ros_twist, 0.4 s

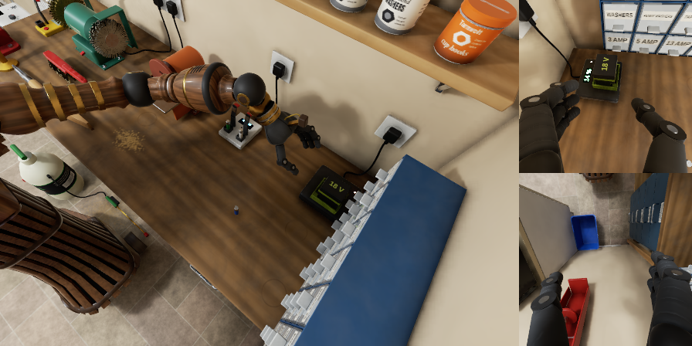R 663 31 361, 0 0 -100, 0 100 0, 126, tips 0 -75 145, 23 74 147, 0 74 147, -23 74 147. L 627 725 183, 72 16 -68, 11 -99 -11, 78, tips 0 49 145, 23 -47 147, 0 -47 146, -23 -47 146. Camera 731 338 751, -25 41 -88, 78 62 7

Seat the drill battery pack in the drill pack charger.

right_twist: {linear: {x: 0.000, y: -0.001, z: 0.000}, angular: {x: 0.00, y: 0.00, z: 0.00}}
right_gripper: {position: 0.126}
right_thumb: {thumb_x: 0.000, thumb_y: 0.000, thumb_z: 0.000}
right_index: {index_x: 0.000, index_y: 0.000, index_z: 0.000}
right_middle: {middle_x: 0.000, middle_y: 0.000, middle_z: 0.000}
right_ring: {ring_x: 0.000, ring_y: 0.000, ring_z: 0.000}
left_twist: {linear: {x: -0.012, y: 0.009, z: 0.001}, angular: {x: 0.00, y: 0.00, z: 0.00}}
left_gripper: {position: 0.079}
left_thumb: {thumb_x: 0.000, thumb_y: 0.000, thumb_z: 0.000}
left_index: {index_x: 0.000, index_y: 0.000, index_z: 0.000}
left_middle: {middle_x: 0.000, middle_y: 0.000, middle_z: 0.000}
left_ring: {ring_x: 0.000, ring_y: 0.000, ring_z: 0.000}
